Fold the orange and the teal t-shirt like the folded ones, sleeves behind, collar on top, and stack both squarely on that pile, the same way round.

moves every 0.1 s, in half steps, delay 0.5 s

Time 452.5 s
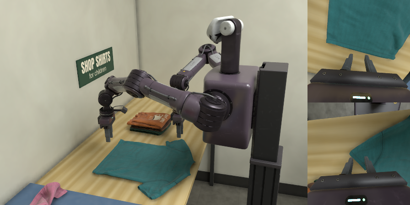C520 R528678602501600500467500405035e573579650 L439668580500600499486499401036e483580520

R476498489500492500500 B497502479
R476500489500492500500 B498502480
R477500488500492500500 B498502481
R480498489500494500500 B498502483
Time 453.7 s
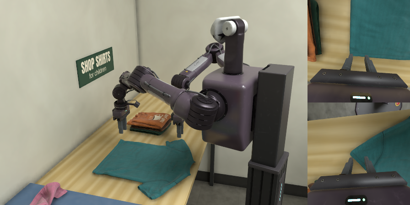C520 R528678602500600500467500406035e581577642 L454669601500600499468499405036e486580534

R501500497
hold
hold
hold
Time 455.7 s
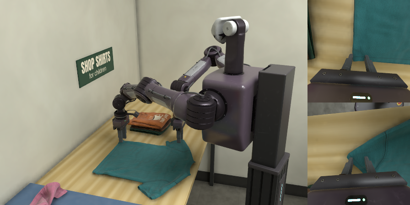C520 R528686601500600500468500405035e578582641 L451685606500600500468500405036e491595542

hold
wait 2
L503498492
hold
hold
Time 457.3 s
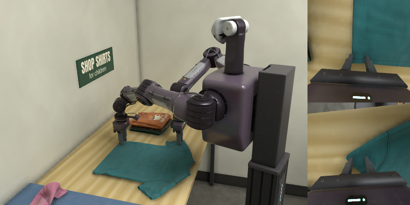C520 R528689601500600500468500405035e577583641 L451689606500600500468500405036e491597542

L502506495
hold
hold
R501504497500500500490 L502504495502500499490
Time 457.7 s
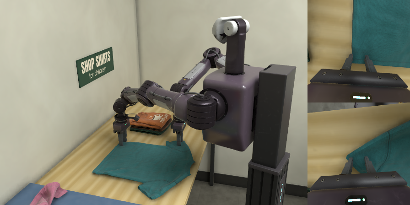C520 R528689601500600500468500405035e577584641 L451689606500600500468500405036e492598542

R501502497
L502506495
hold
R501504497
L503504497500502500497
hold
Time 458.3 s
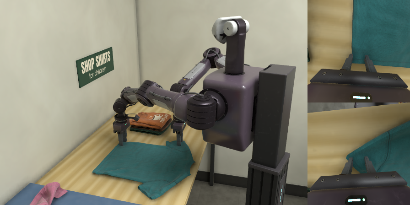C520 R528689601500600500468500405035e577584641 L451689606500600500468500405036e491598542

hold
R501504497499500498490 L503506497501500497490
hold
R501504497500500500500
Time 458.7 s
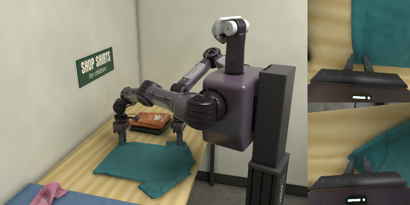C520 R527689601500600500468500405025e577584641 L451689605499600500468500405024e491598542

hold
hold
R502502499500500500497 L505504496
R502504499
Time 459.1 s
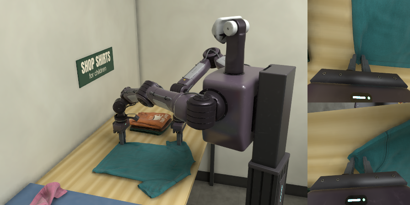C520 R527689601500600500468500405025e577584641 L451689606500600500468500405014e492598543

hold
R502504499500500500493 L504506494500500500493
R502504499500500500493 L502506495500500500493
L503506497502500499493
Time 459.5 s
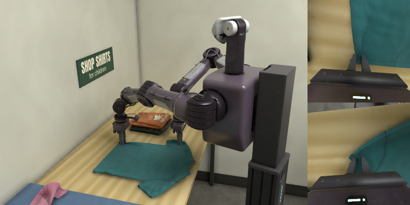C520 R527689601500600500468500405013e577584641 L451689606500600500468500405014e492598542

R501504497499500498495
L504506494500500500495
hold
hold
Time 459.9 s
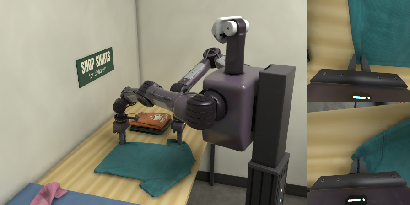C520 R527689601499600500468500405004e577584641 L451689606500600500468500405014e492598542

hold
hold
hold
hold
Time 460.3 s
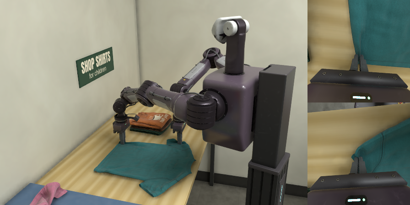C520 R527689601500600500469500405002e577584641 L451689606499600500468500405005e491598542

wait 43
R502498499
R501492497 L504502494
R500484496 L504500494
R500478496 L502496495
R501474491 L503492492
R497468488 L502488490
R496464484502500499500 L500484489502500499500
R496464480 L500484489504500498500
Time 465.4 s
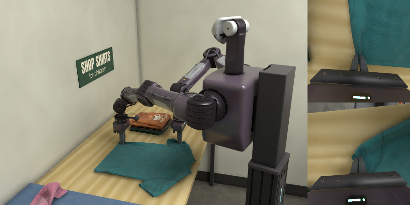C520 R527688601500600500468500405002e577583641 L451689606500600500468500405005e491598542

R493464475504500498500 L498486486506500498500
R490466472506500498500 L498486486507500497500
R488466468506500498500e466476477 L498486486507500497500e472496475
R489468463506502499500e465464469 L498486486507500497500e472500475
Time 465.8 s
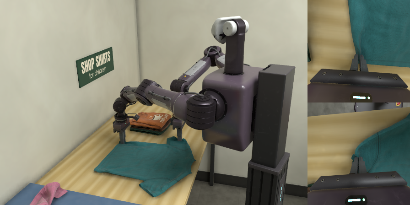C520 R527682599500600500468500405002e578580640 L451688605500600500468500405005e489595541

R490472461506500499500e463460464 L498486486507500497500e473496472
R489476459506500498500e461470464 L498486486509500496500
R486478458506500498500e459480465 L497490484509500496500
R486482456506500498500e459478459 L497492484507500497500
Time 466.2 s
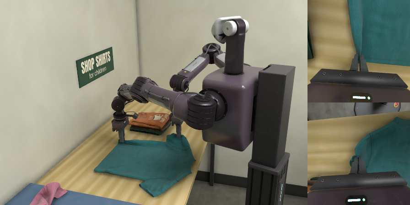C520 R525674594501600503468503405002e572575637 L450685603502600504468505405005e483591534

R486486456504500498500e463472453 L498490486507500497500
R486490456504500498500e463478453 L497492484508500499500
R487494453506500498500 L497492484508500499500
R487496453506500499500 L497496484507500497500
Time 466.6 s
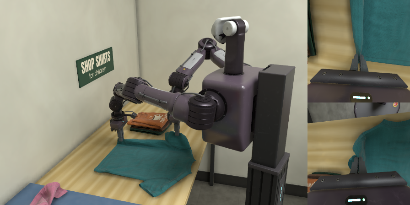C520 R523668585502600507468508406002e564567629 L449682601504599511468512406005e476589526

R486500456506500499500 L498498486509500496500
R486506458506500498500e460518463 L499498487509500496500
R489510459504500498500e463522464 L499498487507500497500
R490512461504500498500e466516460 L499500487507500497500
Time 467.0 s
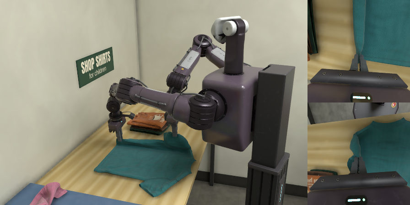C520 R519665576504599511468512406002e556563618 L448680598506598517468517407005e472587518

R490516465506500499500 L499502487508500499500
R490520465506500499500 L500504489508500499500
R491522469506500498500 L498506490507500497500
R493526473504500498500 L499506492507500497500
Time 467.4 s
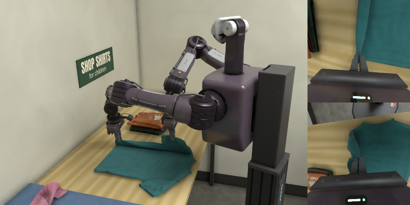C520 R516666566505599515469516406002e547565609 L447680595508597523469524408005e468588511

R495528478504500500500 L501508493507500497500
R497530482504500500500 L502508495507500497500
R498528486504500500500 L500508496508500499500
R500526489504500498500 L501506497508500499500
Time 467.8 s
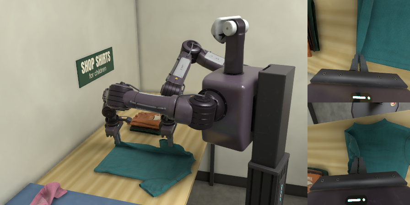C520 R513670558507598520469521407002e540568599 L447681592510595529469530410005e466589505

R501524493504500498500 L503506497506500498500
R501522497e490528491 L504506498504500498500
R502516499502500499500e491532499 L502506499504500498500
R503512501e494526501 L502504499
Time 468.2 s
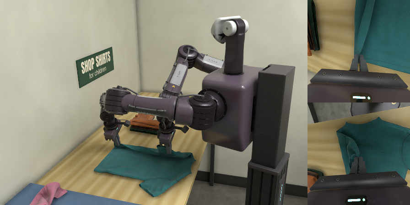C520 R511677553508597523469524408002e536573592 L446683591512593534470536412005e464591500

R502506499503500501500
hold
R503498501
L503498501
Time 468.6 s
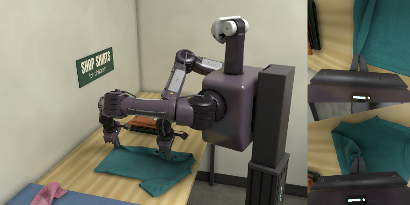C520 R511682552509596525469527409002e534578590 L446685590513592538471540413005e464593498

hold
hold
L503498501
R503500501 L504498505
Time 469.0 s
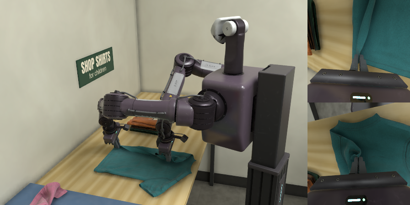C520 R511684552508596527469528409002e533580589 L446685590514591539471541414005e464594498

R503500503
hold
hold
hold
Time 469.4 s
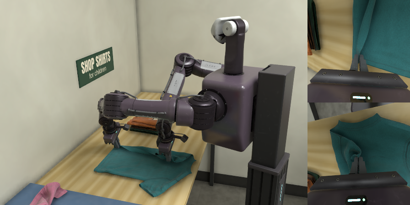C520 R511684552508596526469528409002e533580589 L446685590514591538471541414005e464594498

R503498497500500500510
R502498495500500500506 L502498499500500500504
R500500496
R501500497
hold
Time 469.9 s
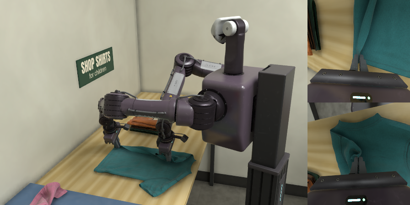C520 R511684552508596526469528409002e533580590 L446685591514591538471541414005e464594498

R502498499500500500506 L502498499500500500508
R501498497
R500498496500500500513e498514505 L503498497501500502506
R502500495e497522508 L502498495
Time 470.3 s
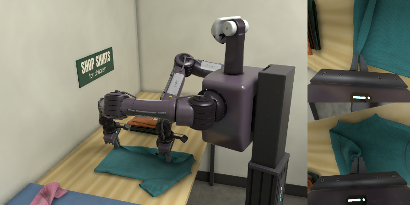C520 R510684551509596526469528409006e533580589 L446685591514591538471541413005e464594498

R502500495500500500517e497516503 L499498494500500500504
R499498492496500502500e500502500 L499498494496500502500
R497498488493500503500e503494507 L501500491493500503500
R498500486487500505500e507484510 L499498487489500505500
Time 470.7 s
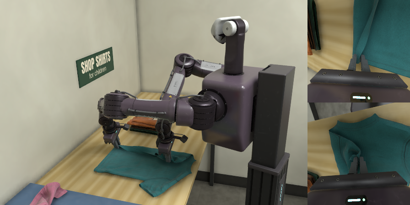C520 R510684551509596526469528409006e533581589 L446685591514591539471541414019e464594498

R497500482483500505500e508480514 L496496484483498507503
R495500478483500505500e507490517 L497498482482498508500
R493500475483500505504 L496498480483500505500
R493500473481500506500 L494498476483500505500
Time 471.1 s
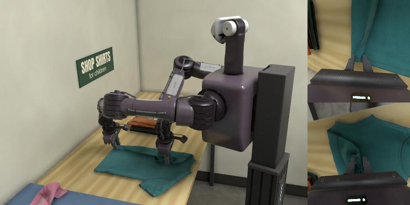C520 R510684549508597524469525408023e533582590 L445685589513592536470539413023e464593498

R493500473483500505500 L495498478483500507500
R493500475487500505500 L498498479485500506500
R496498476491500504500 L497496482491500504503
R496496480 L497496484494500502500
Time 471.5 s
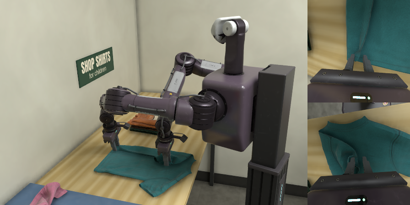C520 R508684544504599511468512406023e535580593 L444685585508597524470526408026e465590503

R495498483498500501500 L497498484
R497498484 L499496487
R499496487 L500496489
R499496492 L501496493
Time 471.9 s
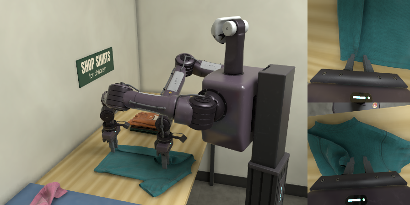C520 R506684538501600501468501405027e535582596 L442685581504599515469515406026e466588506

R499496494 L500496496
L501498497
hold
hold
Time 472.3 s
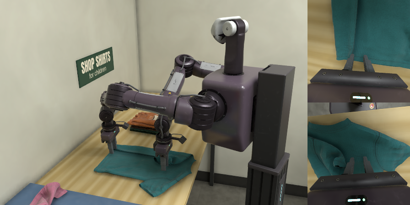C520 R505684534501600500468500405027e534582594 L441685578504599513469514406029e466587504

hold
R503494503500500500497 L503492501500500500497
R505486507500500500495 L503486503500500500494
R506480508 L504482505
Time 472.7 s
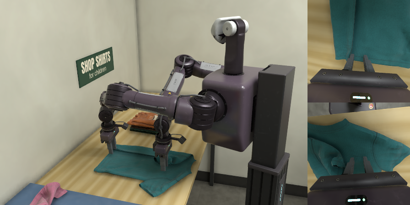C520 R505684534501600500468500405027e534582593 L441685577504599513469514406029e466587503

R509478511 L504480505500500500489
R511478515501500502492 L503480507
R510478519501500502492 L505482511500502500497
R512486523 L506486515
R514494527 L504492516500500500497
